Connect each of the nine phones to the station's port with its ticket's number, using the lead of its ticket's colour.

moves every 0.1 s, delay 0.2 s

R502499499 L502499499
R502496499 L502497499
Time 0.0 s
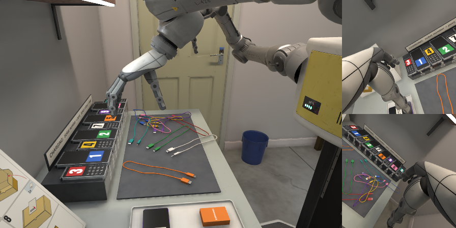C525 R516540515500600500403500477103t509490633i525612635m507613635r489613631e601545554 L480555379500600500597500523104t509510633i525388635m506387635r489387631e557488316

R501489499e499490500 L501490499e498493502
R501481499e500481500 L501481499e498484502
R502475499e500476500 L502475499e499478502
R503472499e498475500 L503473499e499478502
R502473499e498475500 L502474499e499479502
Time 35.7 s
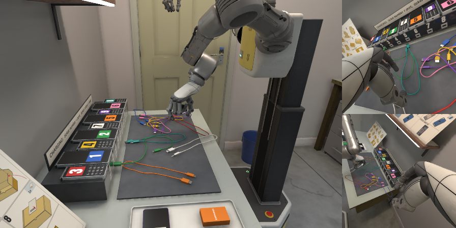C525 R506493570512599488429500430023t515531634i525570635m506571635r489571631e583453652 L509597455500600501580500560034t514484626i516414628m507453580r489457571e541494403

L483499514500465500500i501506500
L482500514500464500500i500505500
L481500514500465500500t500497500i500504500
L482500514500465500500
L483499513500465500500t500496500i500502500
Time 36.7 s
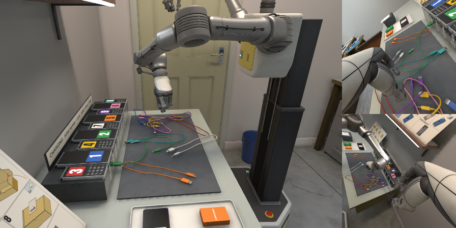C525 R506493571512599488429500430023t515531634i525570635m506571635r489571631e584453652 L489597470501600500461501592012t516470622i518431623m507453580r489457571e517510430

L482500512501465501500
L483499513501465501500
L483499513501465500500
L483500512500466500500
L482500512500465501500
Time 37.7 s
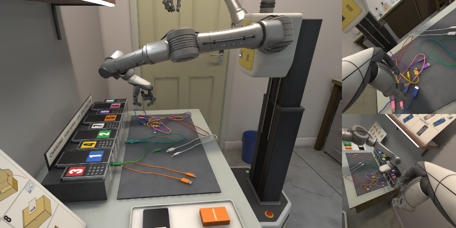C525 R506493571512599488429500430023t515531634i525570635m506571635r489571631e584453652 L469597485501600499401501486012t516469622i518429624m507453580r489457571e512525445

L490518507500468501500
L495522503501480501500
L499521501501492502500
L502514500
L502504500500500501500
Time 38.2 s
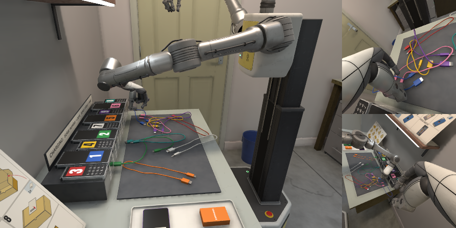C525 R506493571512599488429500430023t515531634i525570635m506571635r489571631e584453652 L462605489501600499424501436012t516469622i518429624m507453580r489457571e514534443

hold
hold
hold
hold
hold
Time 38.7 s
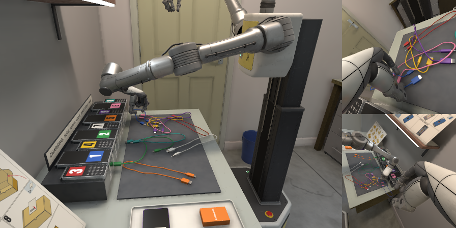C525 R506493571512599488429500430023t515531634i525570635m506571635r489571631e584453652 L462608489500600500425500434012t516469622i518429624m507453580r489457571e514536443

L502499499
hold
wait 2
L504507494500499497500
L506515490500498494500
L507521489499497494500
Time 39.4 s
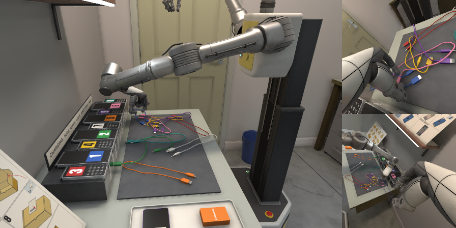C525 R506493571512599488429500430023t515531634i525570635m506571635r489571631e584453652 L462608489500600500425500434012t516469622i518429624m507453580r489457571e514536443

L506522491499498495500
L505519494
L504513498
L503507500
hold
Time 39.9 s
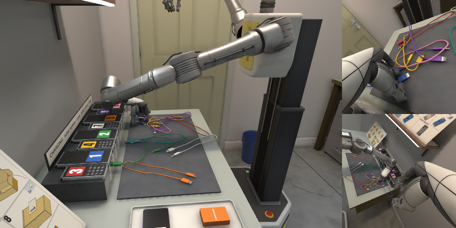C525 R506493571512599488429500430023t515531634i525570635m506571635r489571631e584453652 L465619485509600499427506432012t516469622i518429624m507453580r489457571e515544447

hold
Li499499500
Lt500499500i499501500
Lt501496500i500504500
hold
Lt501496500i501504500
L501499499t501496500i501505500
Lt501496500
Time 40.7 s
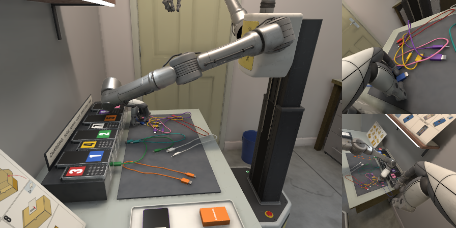C525 R506493571512599488429500430023t515531634i525570635m506571635r489571631e584453652 L465620485509600499427506432008t517467622i518432623m507453580r489457571e515545448

Lt500501500i499500500
Lt500492498i501508496m500500498r500500499
Lt501483494i503516491m500500496r500500497
Lt502477490i504522487r500500497
Lt502478490i504521488m500500497r500500497
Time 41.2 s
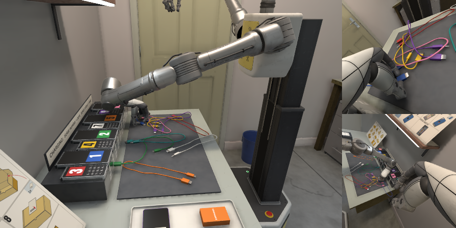C525 R506493571512599488429500430023t515531634i525570635m506571635r489571631e584453652 L465620485509600499427506432004t517464622i519435623m507453580r489457571e515545448

Lt502477490i503522488m500500497r500500497
L502500500t502477490m500500497r500500497
Lt502477490m500500497r500499497
L503499500t502477490m500500497r500499497
L503495500t502477490m500500497r500499497
